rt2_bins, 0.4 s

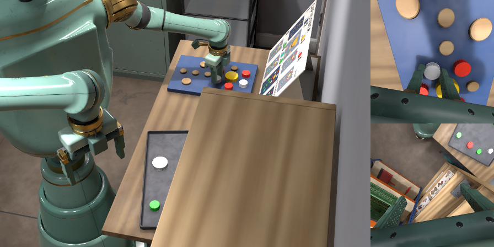R 481 -93 478, 0 0 -100, 0 100 0, 110. L 14 636 41, 0 -1 -100, -35 94 -1, 32. Base. Camera 1225 -389 1348, -58 42 -70, 61 79 -3

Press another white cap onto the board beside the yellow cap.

0 128 128 128 128 128 128 0 128 128 119 128 128 128 204 128 128 128
